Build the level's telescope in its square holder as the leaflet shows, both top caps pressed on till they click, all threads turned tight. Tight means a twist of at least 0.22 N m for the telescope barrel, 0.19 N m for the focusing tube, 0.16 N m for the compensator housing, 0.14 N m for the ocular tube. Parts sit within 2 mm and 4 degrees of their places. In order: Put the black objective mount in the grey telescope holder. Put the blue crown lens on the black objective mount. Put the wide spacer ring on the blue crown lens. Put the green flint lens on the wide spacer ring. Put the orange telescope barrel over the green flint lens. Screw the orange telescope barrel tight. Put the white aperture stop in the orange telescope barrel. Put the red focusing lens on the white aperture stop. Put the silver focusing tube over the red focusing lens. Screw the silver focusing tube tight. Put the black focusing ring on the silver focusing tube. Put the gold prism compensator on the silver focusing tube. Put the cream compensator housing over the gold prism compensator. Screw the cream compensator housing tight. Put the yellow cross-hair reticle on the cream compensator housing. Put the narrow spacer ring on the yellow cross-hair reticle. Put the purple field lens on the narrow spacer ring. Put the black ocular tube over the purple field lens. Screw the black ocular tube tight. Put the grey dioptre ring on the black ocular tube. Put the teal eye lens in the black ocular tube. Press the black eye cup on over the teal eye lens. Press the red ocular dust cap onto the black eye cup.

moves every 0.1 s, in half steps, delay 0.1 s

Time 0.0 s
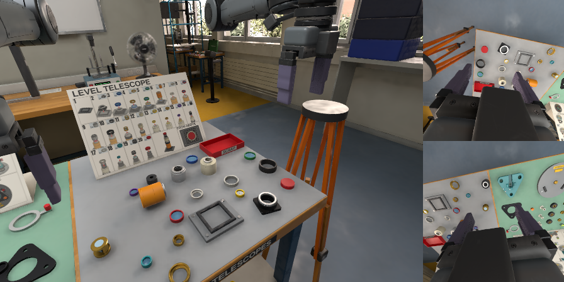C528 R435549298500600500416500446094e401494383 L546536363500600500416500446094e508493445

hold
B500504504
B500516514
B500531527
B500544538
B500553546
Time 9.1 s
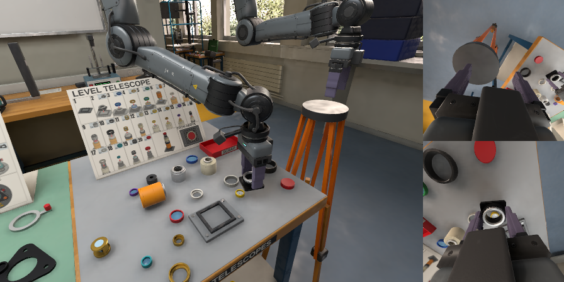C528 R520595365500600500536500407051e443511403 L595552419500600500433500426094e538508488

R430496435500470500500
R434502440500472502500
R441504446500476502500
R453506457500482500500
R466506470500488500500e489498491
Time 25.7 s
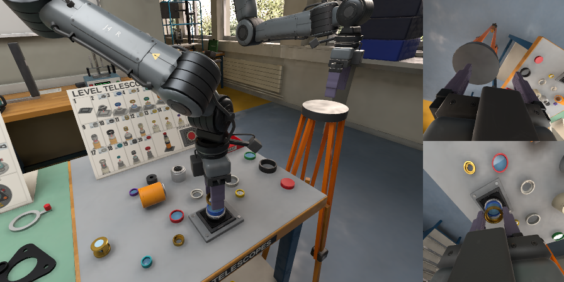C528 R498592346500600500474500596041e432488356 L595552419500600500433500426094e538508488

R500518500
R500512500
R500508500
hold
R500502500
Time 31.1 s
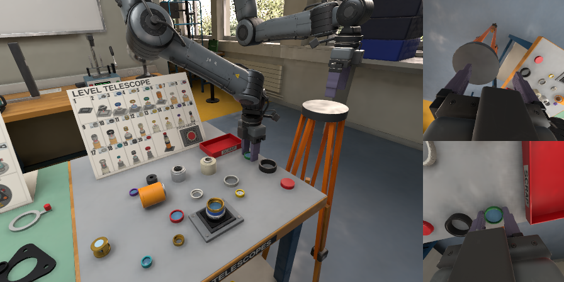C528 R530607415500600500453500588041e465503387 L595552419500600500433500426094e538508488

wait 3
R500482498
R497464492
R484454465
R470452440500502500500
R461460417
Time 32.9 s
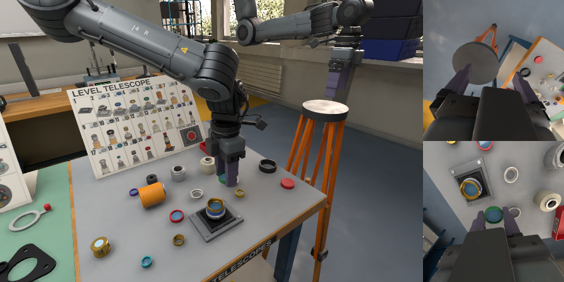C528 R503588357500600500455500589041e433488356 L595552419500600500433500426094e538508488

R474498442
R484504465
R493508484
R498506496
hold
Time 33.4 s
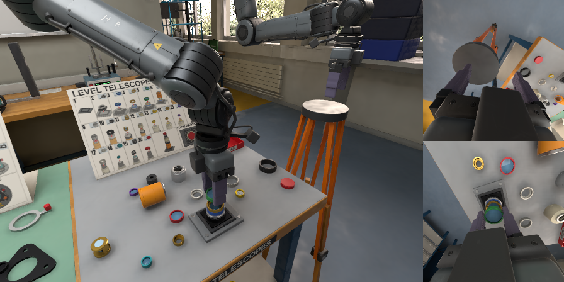C528 R498589346500600500455500589041e432486354 L595552419500600500433500426094e538508488

hold
R498510500500502502500
R498522500
R500522500
R500518500
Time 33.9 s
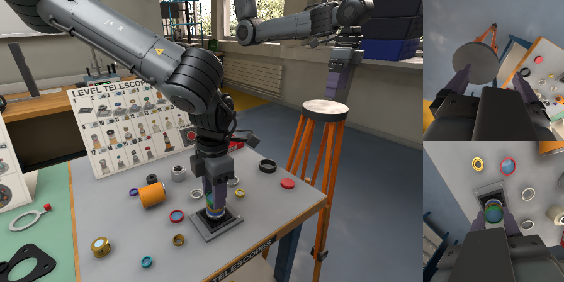C528 R498591346499600500456500590041e433486355 L595552419500600500433500426094e538508488

R500512502
R500508502
R500504500
hold
hold
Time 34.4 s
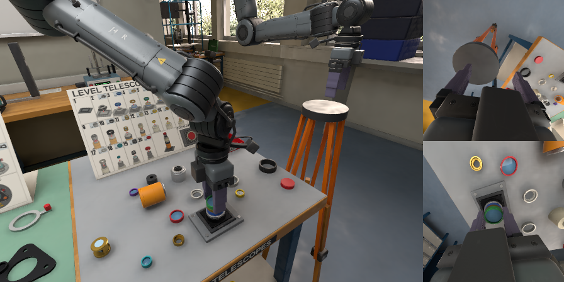C528 R498594346499600500456500590041e434487355 L595552419500600500433500426094e538508488

R500500500500500500511
hold
hold
hold
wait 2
R500492500
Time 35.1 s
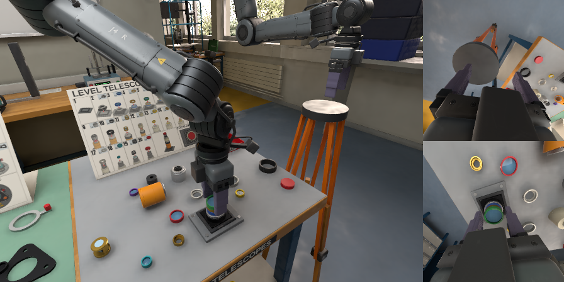C528 R498594346499600500456500590052e434487355 L595552419500600500433500426094e538508488

R500478500
R488466503498498504505
R465456512493498512500
R438462524491498521511
R418478533488498525500
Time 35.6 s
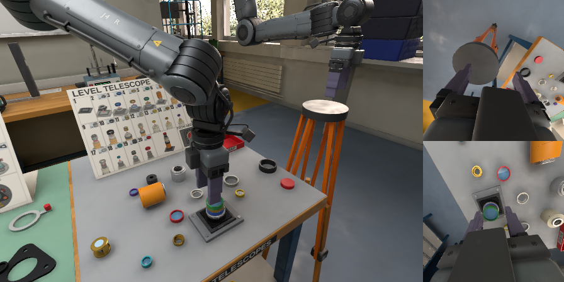C528 R490585348491599495455500589061e429484353 L595552419500600500433500426094e538508488

R405496538486498527508e477508513
R399506540486498529500e483514519
R403512538486498529500e495510512
R408514536486498529500e512502499
R418518531486498525500e524500494
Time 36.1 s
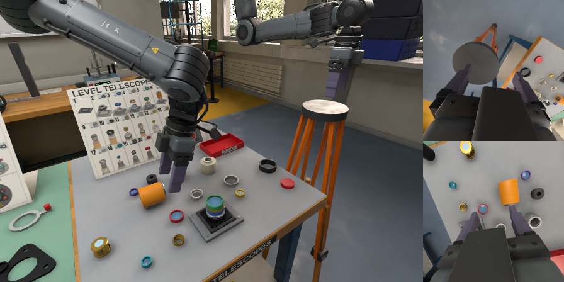C528 R464586359466592482453500588069e426486355 L595552419500600500433500426094e538508488

R434522524489498521500e530502496
R457524517493500516500e530504498
R479522509e524504500
R494514502498500504500e514502501
R498506498e508502501
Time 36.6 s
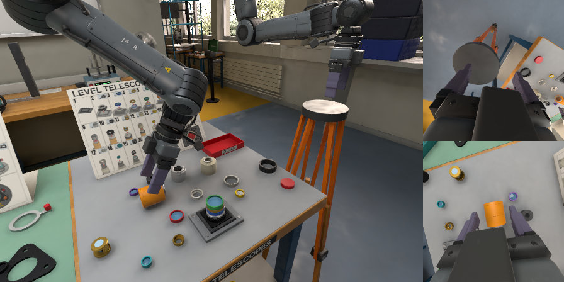C528 R454592362456587476452500588069e431486355 L595552419500600500433500426094e538508488

hold
hold
hold
R502516500
R500534500
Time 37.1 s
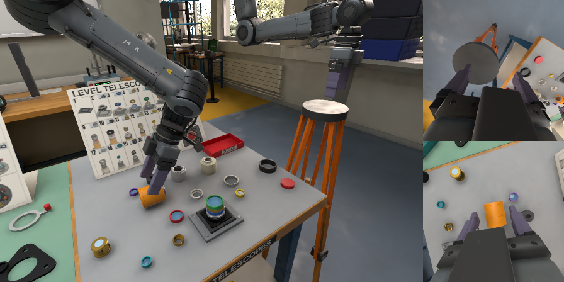C528 R454593362456586476452500588069e433487355 L595552419500600500433500426094e538508488

R500546502
R500548502500502498500
R500540500
R500526500
R502512500
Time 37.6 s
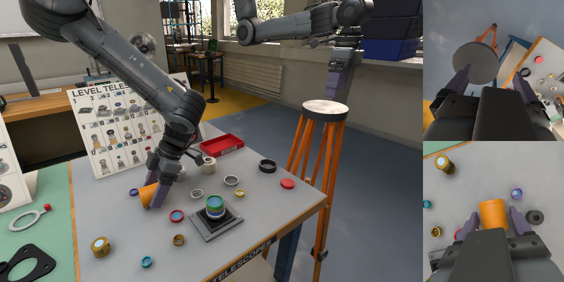C528 R454604362456586476453500588069e436490358 L595552419500600500433500426094e538508488

hold
hold
R500498498500500500473
hold
R500500500
hold
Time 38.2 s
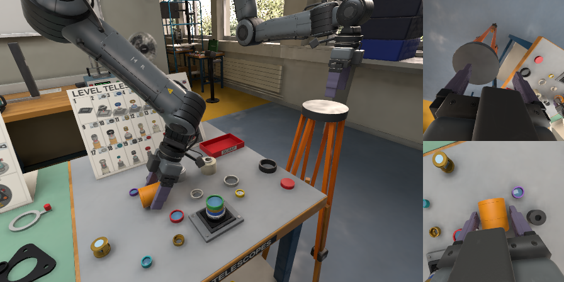C528 R454604362456587476453500588069e436490358 L595552419500600500433500426094e538508488

hold
hold
hold
hold
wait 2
R504486498502500498500
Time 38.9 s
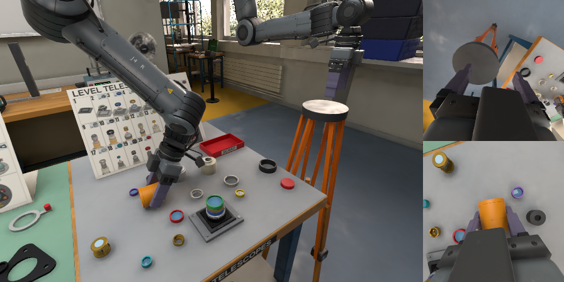C528 R454604362456587476453500588054e436490358 L595552419500600500433500426094e538508488

R510470497504502494500
R529460490514510473500
R551454487523520451500
R565450480526524438500
R579452479527524430500
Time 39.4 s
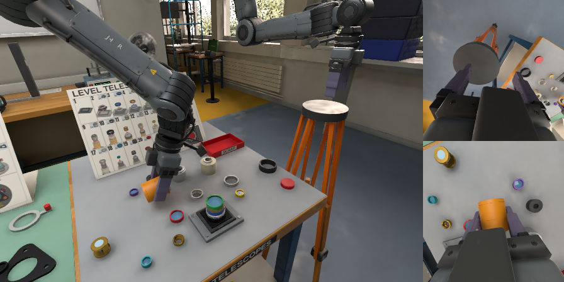C528 R460597361472595488460500592054e425481351 L595552419500600500433500426094e538508488

R586452475525524423500
R590450470521526423500
R590450468515526423500
R590452466511524423500
R584458465509524426500
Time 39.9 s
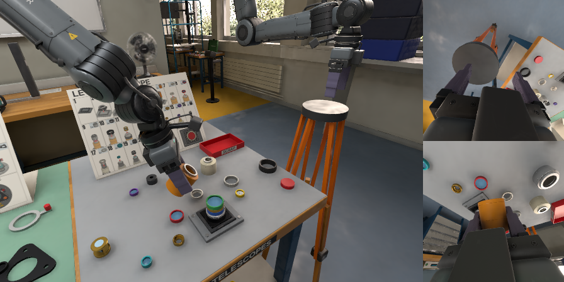C528 R486582353545589507485500599054e402465349 L595552419500600500433500426094e538508488

R576468465504522432500
R558488474502518442500
R537508482499514456500
R519518491498510472500
R506518496499506484500
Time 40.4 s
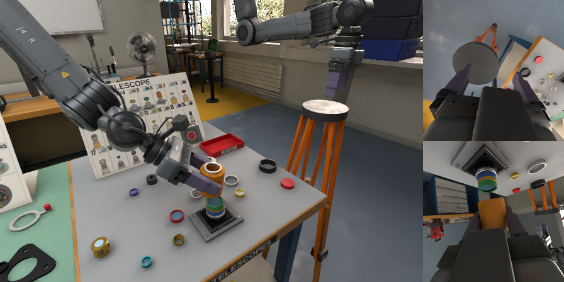C528 R501578346582557500500500600054e402475356 L595552419500600500433500426094e538508488

R500512498
R500504500500502498500
hold
R500500500
R500502500
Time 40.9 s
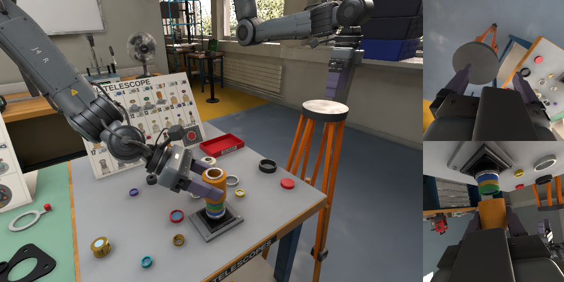C528 R502581346586550497504500600054e403480359 L595552419500600500433500426094e538508488

R500512500
R500522502500500498500
R500524502
R500522500
R498520498
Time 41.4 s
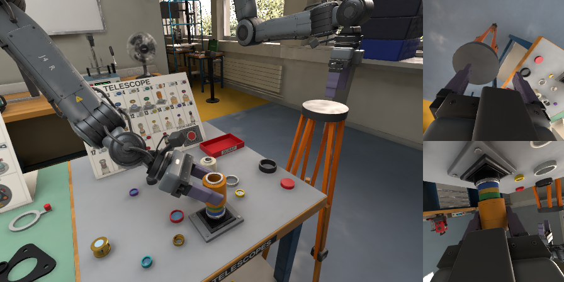C528 R502585346587550497503500600054e406484361 L595552419500600500433500426094e538508488

R500520500
R500522500
R500520500
R500518500
R500514500
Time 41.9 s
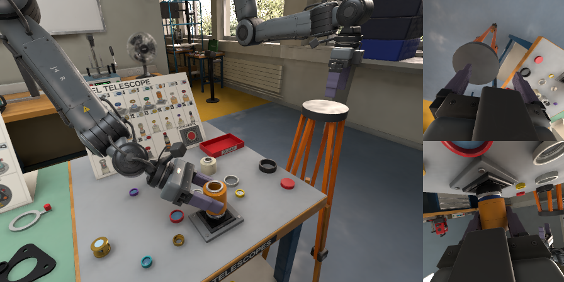C528 R502591346587550497503500600054e410488364 L595552419500600500433500426094e538508488

R500508500
hold
hold
R500502500500500500515
hold
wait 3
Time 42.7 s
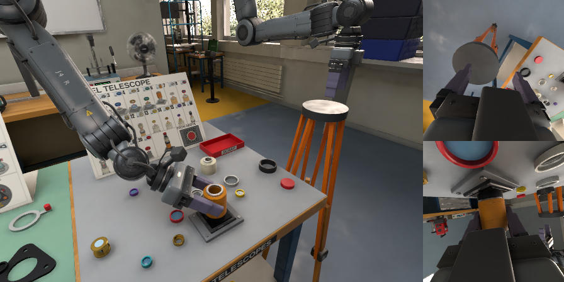C528 R502593346587550497503500600058e410488364 L595552419500600500433500426094e538508488

R500500500
R500500498500500504500
R498500500501500512500
R498500500500500526500
R498502498501500540500
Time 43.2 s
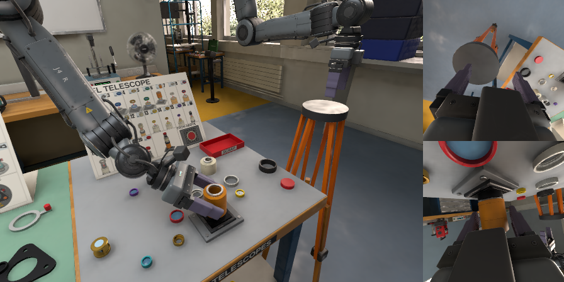C528 R501593346581558497504500600069e409485361 L595552419500600500433500426094e538508488

R498502498503500550500
R494500500502500556500
R492500503502498558500
R492498501502498556500
R494498500503500554500
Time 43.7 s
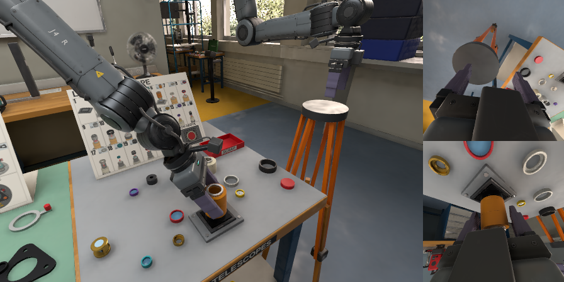C528 R500593346547588498503500600069e413478352 L595552419500600500433500426094e538508488

R494498500503500552500
R496496500503500546500
R496496500502500538500
R496498500502500530500
R498498502503500522500
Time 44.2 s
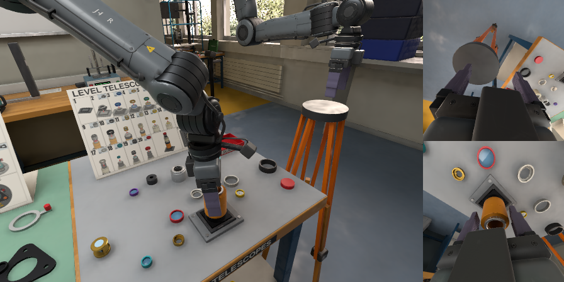C528 R498592346508600499503500600069e430479348 L595552419500600500433500426094e538508488

R500498502501500512500
R500500500
R498502500500502502500
hold
R502500500500500500500
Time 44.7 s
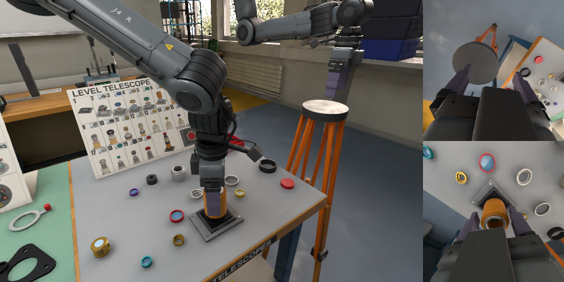C528 R498592346500600500504500600069e436480348 L595552419500600500433500426094e538508488

hold
hold
R500500502
R500500502500500500475
hold
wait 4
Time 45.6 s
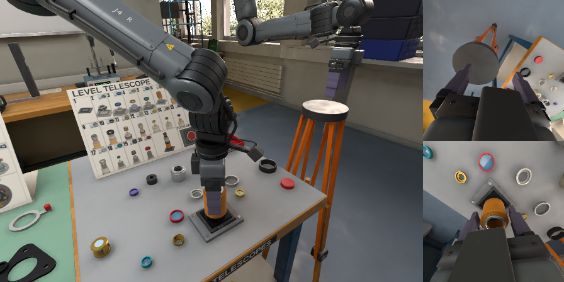C528 R498592346500600500503500600054e436480348 L595552419500600500433500426094e538508488

hold
hold
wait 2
R500500500500516500500
R500502500500538500500
R500502500500568500500
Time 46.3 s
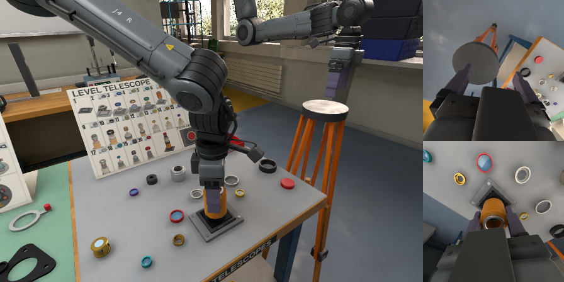C528 R498592346500600500517500599054e436481349 L595552419500600500433500426094e538508488

R500502500500596500500
R500502500500608500500
R500502500500610500500
R500502500500610500500
R500502500500612500500
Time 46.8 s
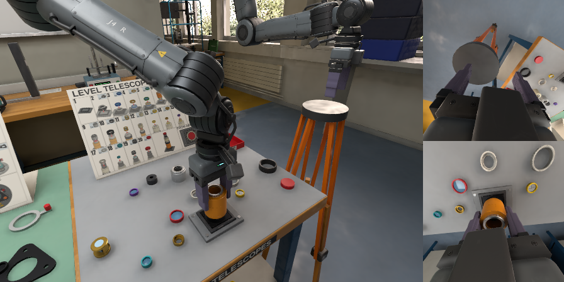C528 R498592346500600500591500541054e433486355 L595552419500600500433500426094e538508488

R500502500500610500500
R500502500500610500500e490530535
R500502500500610500500
R500502500500610500500
R500502500500610500500
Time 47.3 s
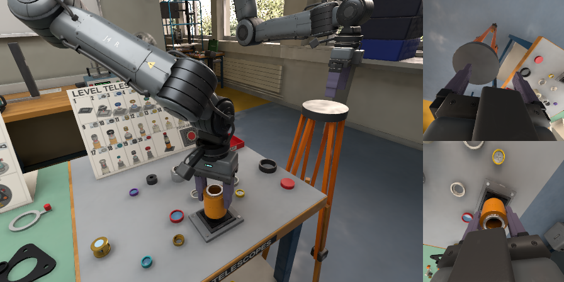C528 R498592346500600500587500450054e431492362 L595552419500600500433500426094e538508488

R500502500500610500500
R500502500500610500500
R500502500500610500500
R500502500500612500500
R500500500500610500500
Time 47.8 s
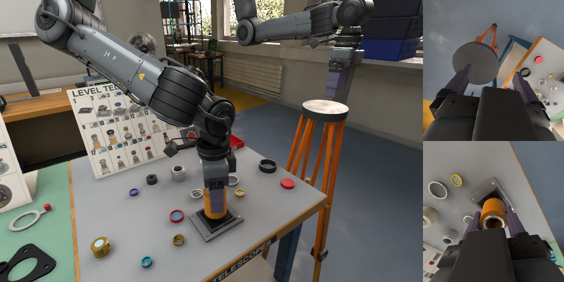C528 R498592346500600500490500401054e430501375 L595552419500600500433500426094e538508488

R500500500500610500500
R500500500500610500500
R500500500500610500500
R500500500500610500500
R500500500500608500500
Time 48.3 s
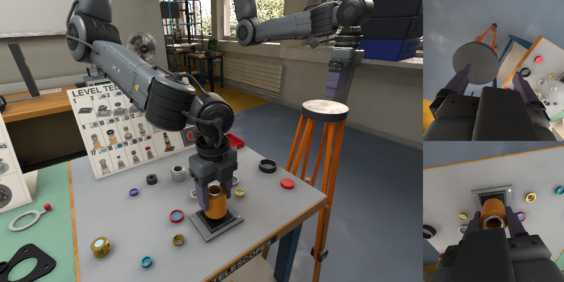C528 R498592346500600500409500459054e433508391 L595552419500600500433500426094e538508488

R500500500500608500500
R500500500500610500500
R500500502500610500500
R500500502500610500500
R500500500500610500500
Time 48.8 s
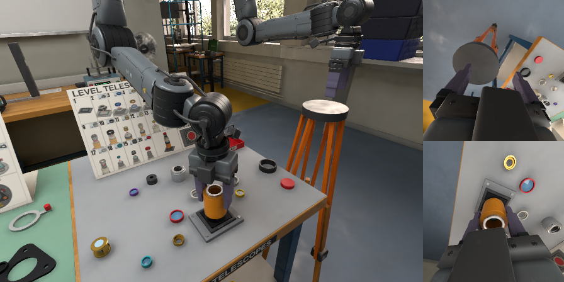C528 R498592346500600500419500559054e437511406 L595552419500600500433500426094e538508488

R500500500500610500500
R500500500500608500500
R500500500500608500500
R500500500500610500500
R500500500500610500500e525498514
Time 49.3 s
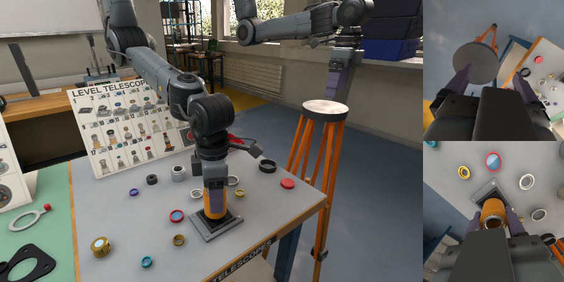C528 R498592346500600500500500600054e442512412 L595552419500600500433500426094e538508488

R502500500500610500500
R502500500500610500500
R502500500500600500500e549496513
R500500500500562500500
R502500500500522500500
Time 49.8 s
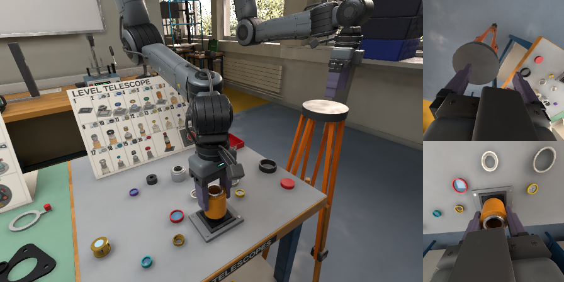C528 R498592346500600500584500554054e453511417 L595552419500600500433500426094e538508488

R500500500
hold
R500500500500498500510
R500500500500498500509
hold
hold
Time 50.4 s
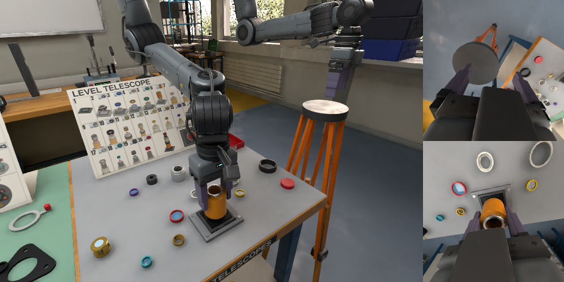C528 R498592346500600500585500553063e453511417 L595552419500600500433500426094e538508488

R500500500500498500500
R500500500500484500500
R500500500500464500500
R500500498500434500500
R500500498500410500500
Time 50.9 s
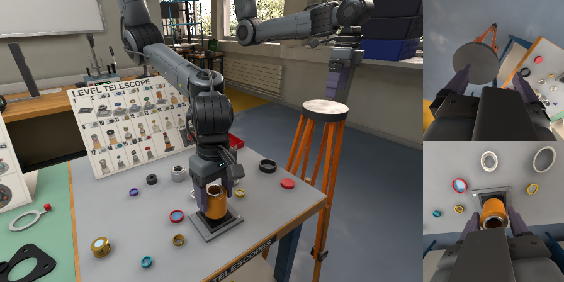C528 R498592346500600500572500569063e450511416 L595552419500600500433500426094e538508488

R500498500500400500500
R500500502502398498500
R500500500502396498500
R500500498500398500500e471500480
R500500500500398500500
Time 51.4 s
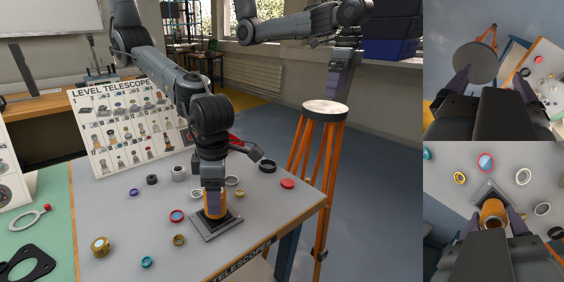C528 R498592346500600500485500599063e442511412 L595552419500600500433500426094e538508488

R498500500502398500500
R500500500502398498500
R502500500500398498500
R500500500500398500500e482496465
R500500500502398500500
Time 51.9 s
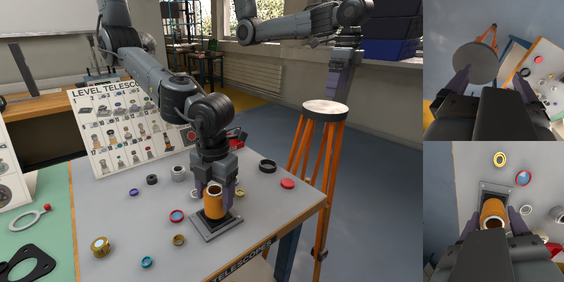C528 R498592346500600499409500542063e437511405 L595552419500600500433500426094e538508488

R500500498502398500500
R502500500502398498500
R500500500502398500500e485488447
R500498498500398500500
R500500498500398500500
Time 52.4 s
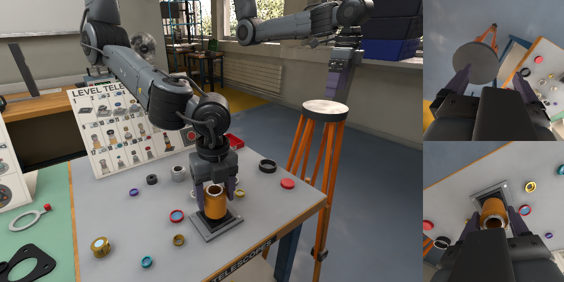C528 R498592346500600500415499447063e433508391 L595552419500600500433500426094e538508488

R500500500502400500500
R500500500502400500500
R500500500502398500500
R500500500500396500500
R500500500500398500500
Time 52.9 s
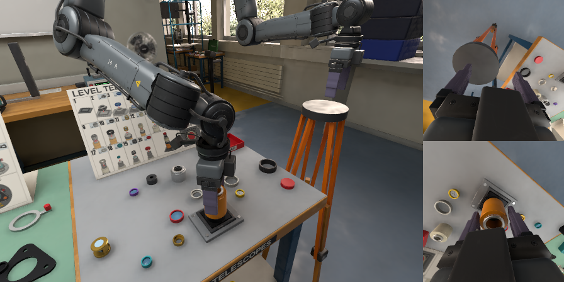C528 R498592346500600500487500401063e430503379 L595552419500600500433500426094e538508488

R500500500502398500500
R500500500502398500500
R500500498500398500500
R500500500500398500500
R502498500502398500500
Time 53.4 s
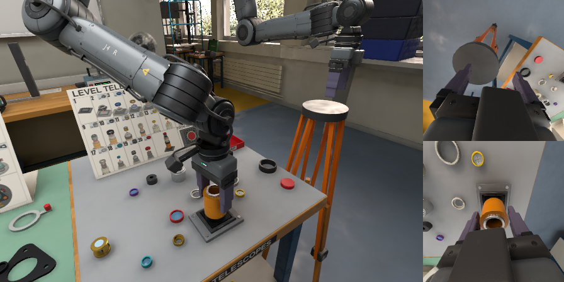C528 R498592346500600500575500434063e430496366 L595552419500600500433500426094e538508488

R500498500502404500500
R500500500500440500500
hold
hold
R500500498500500500480
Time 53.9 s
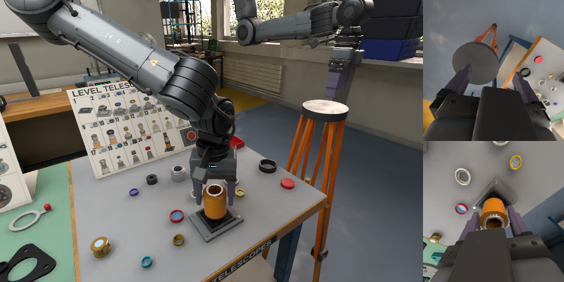C528 R498592346499600500600501494063e431491360 L595552419500600500433500426094e538508488

hold
R500500500
hold
hold
hold
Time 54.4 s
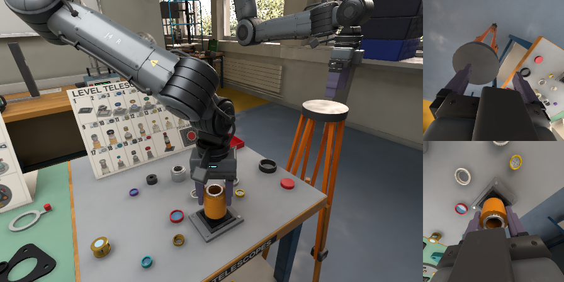C528 R498592346499600500600501494053e431491360 L595552419500600500433500426094e538508488

R500500500500504500500
R500500500500518500500
R500502500500536500500
R500502500500566498500
R500502500500594498500
